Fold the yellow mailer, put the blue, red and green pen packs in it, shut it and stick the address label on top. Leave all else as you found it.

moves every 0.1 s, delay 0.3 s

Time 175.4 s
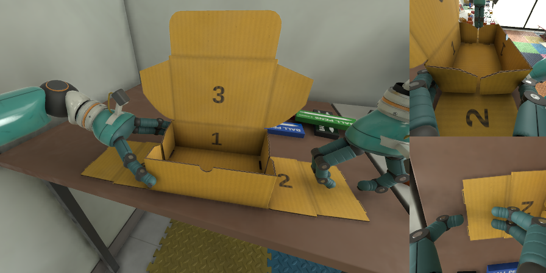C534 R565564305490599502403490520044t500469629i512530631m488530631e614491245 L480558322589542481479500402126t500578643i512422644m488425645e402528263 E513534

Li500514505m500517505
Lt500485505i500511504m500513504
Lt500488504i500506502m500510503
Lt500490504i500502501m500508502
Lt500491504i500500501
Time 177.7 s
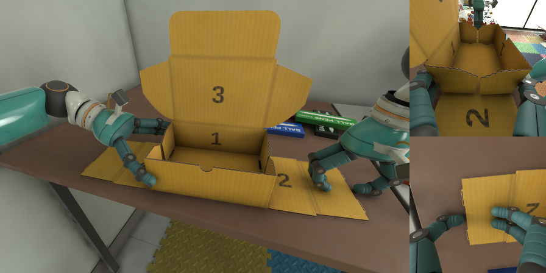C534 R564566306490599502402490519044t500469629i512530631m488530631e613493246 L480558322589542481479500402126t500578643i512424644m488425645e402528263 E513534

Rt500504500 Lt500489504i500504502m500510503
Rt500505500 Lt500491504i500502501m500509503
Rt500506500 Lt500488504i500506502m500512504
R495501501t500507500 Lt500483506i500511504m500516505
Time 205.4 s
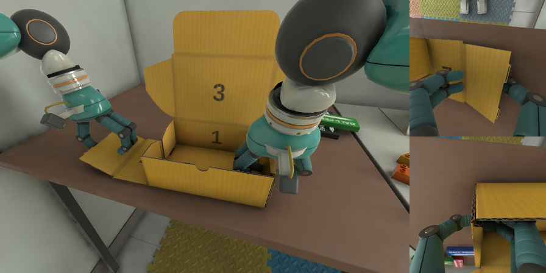C534 R528560307506596527402500519005t500488628i512511630m488509631e592501259 L451561327526596495406526520044t500531629i512470631m488470631e386500275 E513534

L526466494499500498500
L532471493499500498500
Ri500493496m500487491 L537477492499500498500
Ri500494497 L540483492500500498500
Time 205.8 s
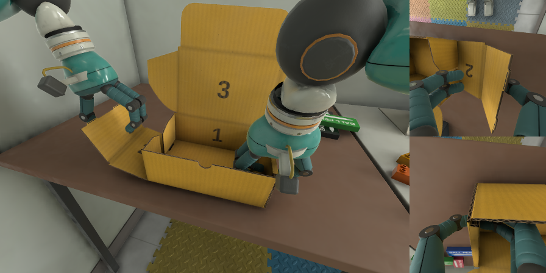C534 R529560307505596527402500519005t500488629i512511630m488509631e592501259 L460545326529596494406529520045t500532629i512470631m488470631e387497279 E513534

L542490491500500497500
L536494492t500502503i500496503m500496503
L503492499t500503503
L468489507500500501500m500497502
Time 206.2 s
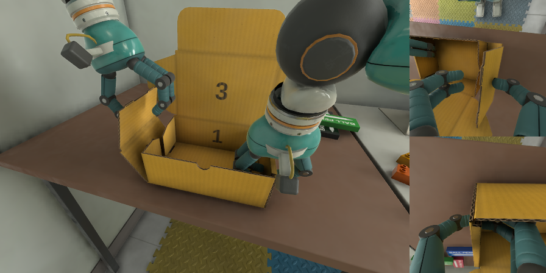C534 R529560307505596527402500519005t500488628i512511630m488509631e592501259 L476536322532595494407532520045t500532629i512470631m488470631e395496285 E513534

L450494510t500502501
L447500511
L448504512500500501500
L449505512
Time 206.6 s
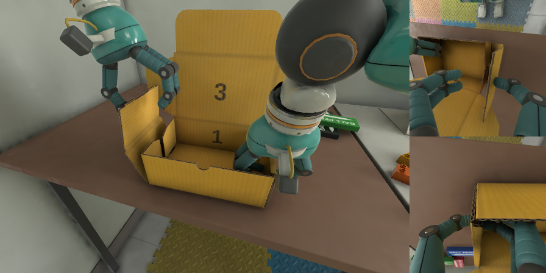C534 R528560307505596527402500519005t500488628i512511630m488509631e592501259 L474532323532595493407532520051t500535632i512466633m488467634e396495286 E513534

L449508511t500499500
L451512511501500501500
L457523511502500501500
L466533509503500500500
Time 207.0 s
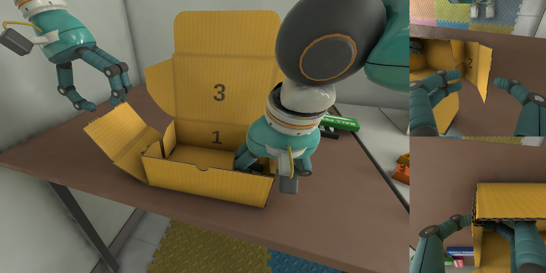C534 R528560307505596527402500519005t500488628i512511630m488509631e592501259 L451534328531595493407532520052t500536633i512466633m488467634e384490278 E513534

L483537504
L499534500
L505521499
hold
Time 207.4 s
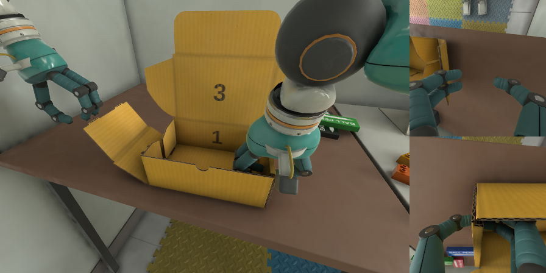C534 R528560307506596527402500519005t500488628i512511630m488509631e592501259 L434545332531595496407531521051t500535633i512466633m488467634e377490271 E513534

L501500500501500500500
L500500500
hold
hold
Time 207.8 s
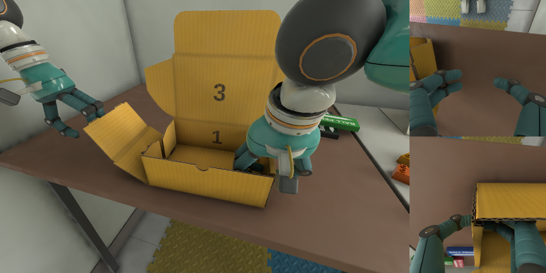C534 R528560307506596527402500519005t500488628i512511630m488509631e592501259 L435552331531595496407531521051t500535633i512466633m488467634e378495270 E513534

hold
L516499495501500496500
L531498490502500491500e500506496
L534497487504501487500
L531496488506501485500
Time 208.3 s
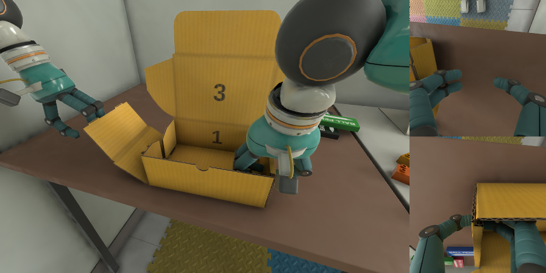C534 R528560307506596527402500519005t500488628i512511630m488509631e592501259 L436552331532595497407532521051t500535633i512466633m488467634e378495270 E513534

L529497489507502485500
L529498490507502485500
Rt500511494i500493496 L530500490506503484500m500499500
Rt500513493i500492495m500485490 L530501490504503485500
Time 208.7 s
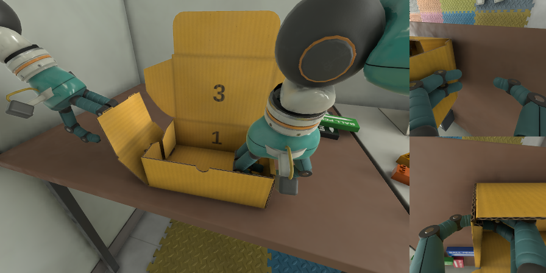C534 R529560307506596527402500519005t500488628i512511630m488509631e592501259 L450551326549587503416547525051t500535633i512466633m488467634e377499266 E513534

Rt500514492i500491495m500484489 L533499492502503488500
L536498492500502493500
L535496492501500501500
L530496493502497509500i500498500
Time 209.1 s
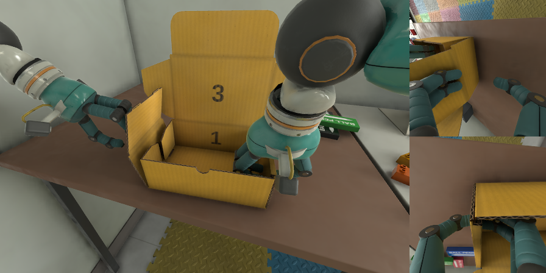C534 R529560307506596527402500519004t500488628i512510630m488509631e592501259 L464550323567574506429562532051t500535633i512466633m488466633e377506260 E513534

L525500492503496514500i500493503
L519506493503495516500t500498497i500489504m500501498
L511512496503495517500i500487505
L503512499504495516500i500493502
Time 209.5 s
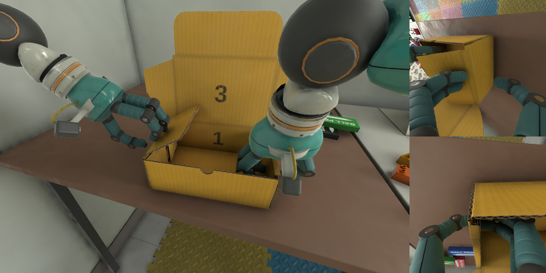C534 R530560307506596527402501520004t500488629i512509630m488509631e593501259 L477548320564577509426558533045t500535633i512478626m488467633e382509265 E513534

Rt500511493i500494496m500487490 L501512499504496515500i500496501
Rt500510494i500496497m500488491 L502512499503496514500i500499501
L503510499503496513500i500501500
Ri500495497m500488492 L504509498503496511500i500503500
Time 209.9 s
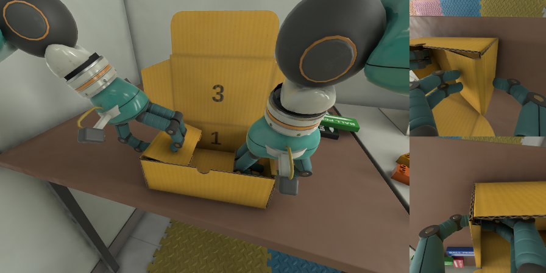C534 R528560307505596527402500519004t500488629i512510630m488509631e592501259 L480553318544588516413538530050t500533630i512463632m488468631e389508272 E513534

Rt500511494i500494496m500487491 L505509497502497510500i500504499
Rt500512493i500493496m500486491 L505509496502497511500i500505499
Rt500513492i500492495m500485490 L504508498503496514500i500505499
L504506500503496515500t500501501i500503500m500504500
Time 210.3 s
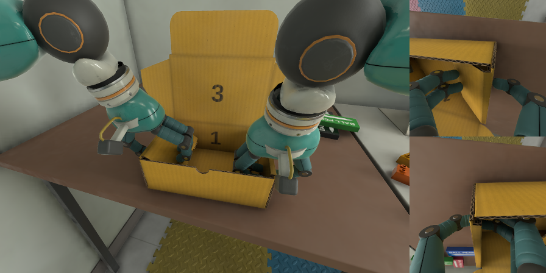C534 R528560307505596527402500519004t500488628i512510630m488509631e592501259 L481557318527594522406521526050t500533630i512463632m488468631e396510277 E513534

Rt500510495i500495497m500488492 L503504500502497511500
Rt500511494i500494497m500487491 L501502500502498507500m500505499
Rt500510495i500495497m500488492 L499502500501499504500m500505500
L498501501500500502500m500505500
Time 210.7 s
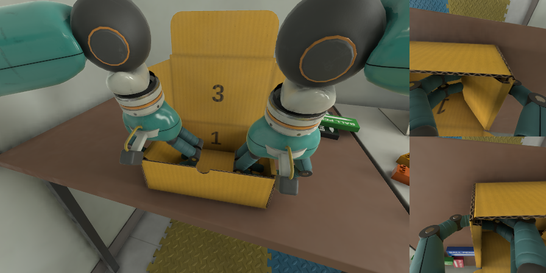C534 R529560307506596527402500519004t500488628i512510630m488509631e592501259 L482560317507596526402501521049t500535630i512467631m488470631e405511283 E513534

L497501501500500501500t500498500m500501500
L497501501t500491498i500506498m500504498
L497501500t500485495i500511496m500509496
L497500500t500482493i500514495m500513494
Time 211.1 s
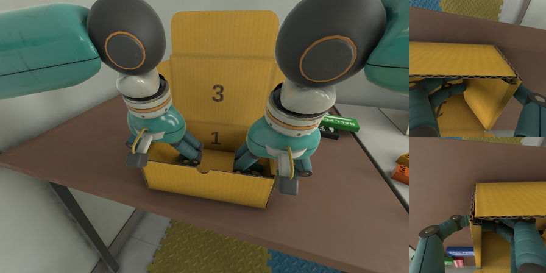C534 R528560307505596527402500519004t500488629i512510630m488509631e592501259 L482560317501596528402495520047t500535631i512468631m488474631e409511284 E513534

L498499500t500486495i500510497
Rt500511493i500494496m500487491 L499499500t500487495i500510498m500511497
Rt500513492i500492496m500486490 L499499500t500489496m500509498
Rt500514491i500491495m500484489 L499499500499501498500t500489496i500507499m500509499
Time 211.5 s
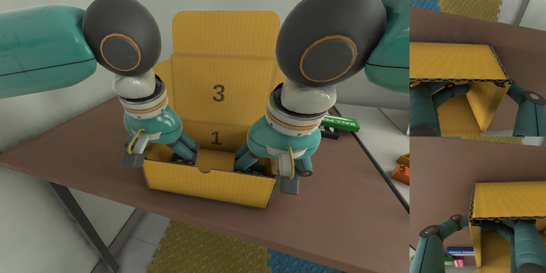C534 R529560307506596527402500519004t500488629i512510630m488509631e592501259 L480560318501596528402495519027t500524627i512478627m488481627e408511284 E513534

L499499500499501496500t500487494i500509497m500511497
L499499500499502494500t500487494i500510496m500512496
L498498500498503492500t500486494i500511496m500513496
L498498500498503490500m500513495
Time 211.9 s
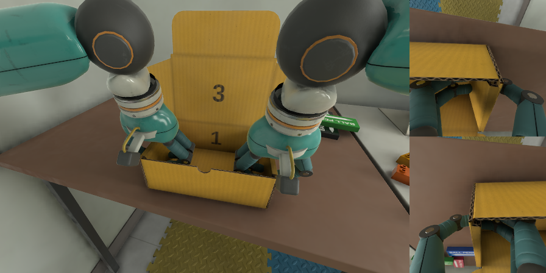C534 R529560307506596527402500519004t500488629i512510630m488509631e592501259 L479560318503596527402497520020t500521628i512482628m488484628e406510283 E513534

L498498500498503489500t500486493i500510495m500513494
L499498500498503490500t500486494i500510495m500513494
L499499500498502493500
L500500500t500487495i500509496m500512495
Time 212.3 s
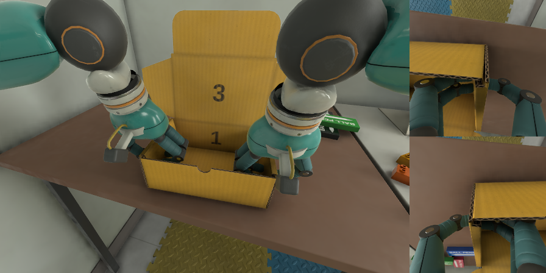C534 R529560307506596527402500519004t500488629i512510630m488509631e592501259 L478560318516596524403510524013t500518628i512487628m488488630e399510280 E513534

L501501500501499504500t500487495i500508497m500511495
L501501500503497511500t500487494i500509496m500512494
L501500501503497513500t500487493i500509495m500512493
L501500501503497511500m500512493
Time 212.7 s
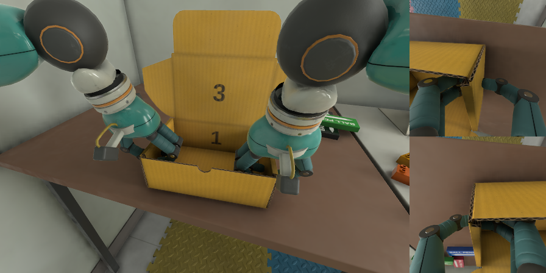C534 R529560307505596527402500519004t500488629i512510630m488509631e592501259 L478559318523595522405518525006t500514628i512490627m488492630e395509277 E513534

L501500500502498506500
Rt500511493i500495497m500487491
Rt500512493i500494497 L500500500500500501500
Rt500513491i500493496m500486490
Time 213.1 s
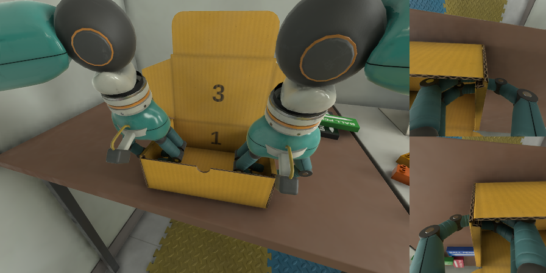C534 R529560307506596527402500519004t500488629i512510630m488509631e592501259 L478560318507596527402501521004t500514629i512492627m488493630e401509281 E513534

Rt500511494i500494497m500488493
Rt500504498i500498499m500496498
Rt500499500i500501500m500501500
Rt500498500i500502500m500502500
Rt500497500i500503500m500503500
Rt500496500i500504500m500504500
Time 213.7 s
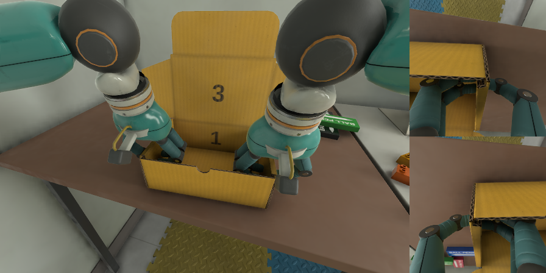C534 R529560307505596527402500519005t500488629i512510631m488510631e592501259 L477560318506596527402500521004t500514629i512492627m488493630e402510282 E513534

Rt500487501i500512500m500513499
Rt500481500i500517500m500518499
Rt500486500 Li500509495
Rt500494500m500509500
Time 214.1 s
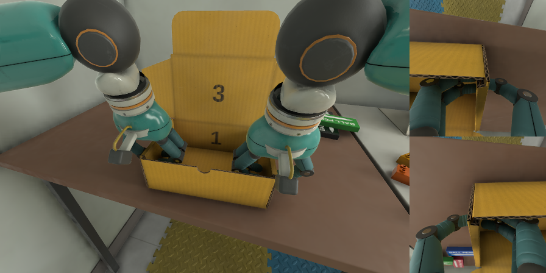C534 R528560307505596527402500519013t500484629i512514631m488513631e592501259 L478560318506596527402500521004t500514629i512492627m488493630e402510282 E513534

hold
hold
R500498500
R500488500
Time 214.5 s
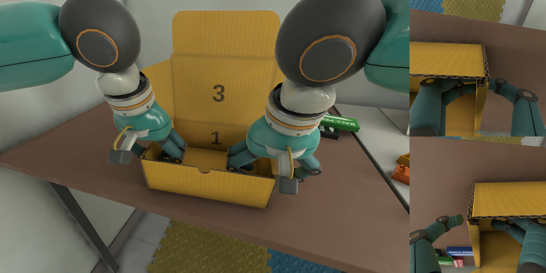C534 R528560307505596527402500519044t500469629i512529631m488529631e592501259 L478560318506596527402500521004t500514629i512492627m488493630e402510282 E513534

R500477500 Lt500487493i500509494m500511494
R500472500
R500472502498500500500
R495470515493501501500
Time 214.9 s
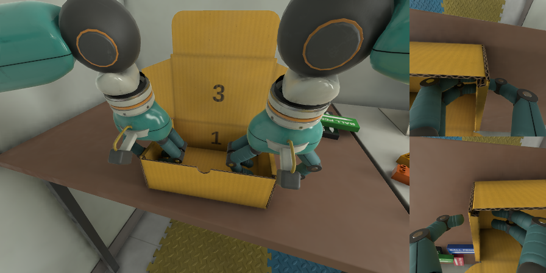C534 R528556307505596527402500519044t500469630i512530631m488530631e592500259 L478560318506596527402500521004t500514629i512492627m488493630e402510282 E513534

R488470528489502502500
R477478530490499503500
R468490525493496504500
R462498522495494505500
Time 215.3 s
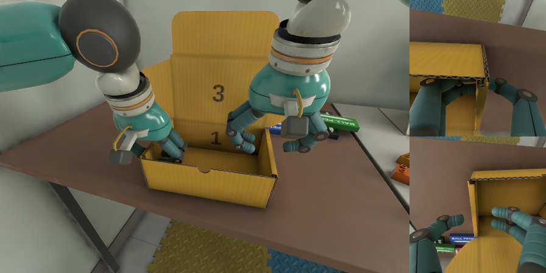C534 R527543311504598521402500520044t500469630i512530631m488530631e591494263 L477560318506596527402500521004t500514629i512492627m488493630e402510282 E513534

R458501522497493505500 Li500510493
R457503521498493505500
R457504519499494504500
R458507515500496502500
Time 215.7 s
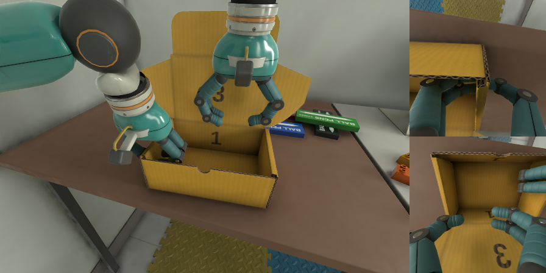C534 R512539322497599510401496514044t500469630i512530631m488530631e576489271 L478560318506596527402500521004t500514630i512492627m488493630e402510282 E513534

R462510511
R477507505
R493502502
hold
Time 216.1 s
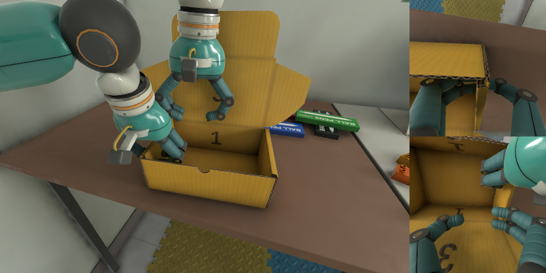C534 R494542329492599507401492506044t500469630i512530631m488530631e556487275 L478560318506596527402500521004t500514630i512492627m488493630e403510282 E513534

hold
hold
hold
R499508500 Lt500491496i500508494m500508496
